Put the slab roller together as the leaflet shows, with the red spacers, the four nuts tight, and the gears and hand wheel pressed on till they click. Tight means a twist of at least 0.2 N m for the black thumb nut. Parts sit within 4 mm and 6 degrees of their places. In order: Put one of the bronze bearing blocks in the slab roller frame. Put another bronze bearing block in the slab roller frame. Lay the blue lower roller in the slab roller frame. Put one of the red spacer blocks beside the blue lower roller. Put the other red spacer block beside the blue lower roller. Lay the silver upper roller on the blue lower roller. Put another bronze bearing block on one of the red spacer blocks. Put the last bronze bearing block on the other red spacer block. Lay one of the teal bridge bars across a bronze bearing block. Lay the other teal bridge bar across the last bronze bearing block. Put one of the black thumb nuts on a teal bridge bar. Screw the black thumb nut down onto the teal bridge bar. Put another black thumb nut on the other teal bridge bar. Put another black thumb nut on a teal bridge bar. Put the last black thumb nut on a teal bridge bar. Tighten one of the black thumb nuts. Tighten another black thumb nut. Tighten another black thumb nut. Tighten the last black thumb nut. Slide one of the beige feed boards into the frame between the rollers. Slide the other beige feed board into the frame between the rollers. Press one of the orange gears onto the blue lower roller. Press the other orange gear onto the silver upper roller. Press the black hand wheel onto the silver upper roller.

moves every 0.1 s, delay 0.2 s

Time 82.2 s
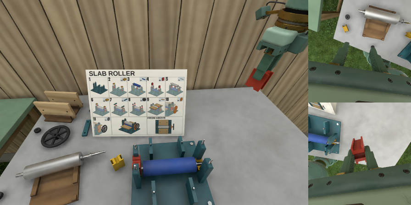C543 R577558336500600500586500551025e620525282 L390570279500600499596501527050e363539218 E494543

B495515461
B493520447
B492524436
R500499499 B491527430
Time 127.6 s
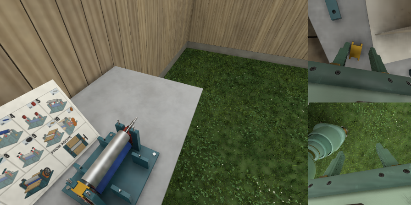C543 R600569300500600500587500549076e639539244 L346638291525595518558500419047e363547228 E494543

L499499500
L497499501
L496500501500501499500
L496500502
L497500502
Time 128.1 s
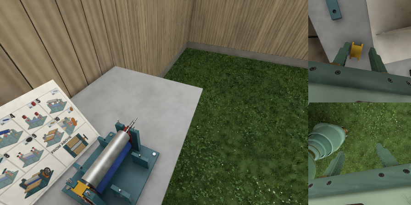C543 R600569300500600500587500549076e639539244 L345638291525595518558500418047e363548229 E494543

hold
hold
hold
hold
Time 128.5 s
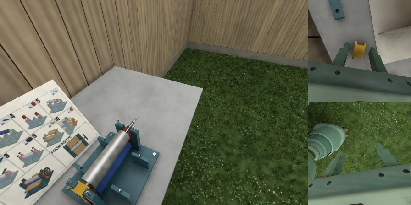C543 R600569300500600500587500549076e639539244 L344638292526595518557500418047e363548231 E494543

L499499499
hold
L499500499
hold
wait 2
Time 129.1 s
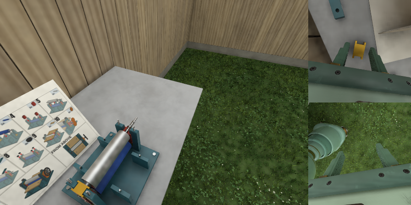C543 R600569300500600500587500549076e639539244 L343638291526595518557500418047e363548231 E494543

L500499499500500500471
hold
hold
L501500500
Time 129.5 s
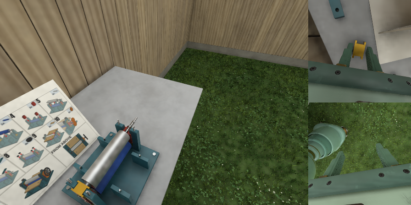C543 R600569300500600500587500549076e639539244 L343638291526595518557500418025e363548230 E494543

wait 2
L503494499
L508483496
L509469495
L505458497
